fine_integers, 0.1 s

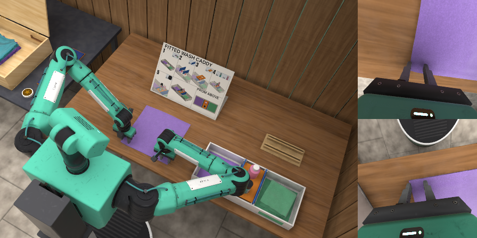R 425 -161 15, -1 -1 -100, -1 100 -1, 32. L 425 77 16, -1 0 -100, 0 -100 0, 32. Base. Camera -264 -488 1562, 51 21 -84, 46 -89 6
42469,-16149,1538,187,-31294,112,3239,42460,7667,1563,-31384,11,148,3224,0,0,0

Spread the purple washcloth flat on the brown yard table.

42625,-16354,1265,186,-31278,222,3244,42616,7733,1405,-31328,16,149,3248,-11,-1,0
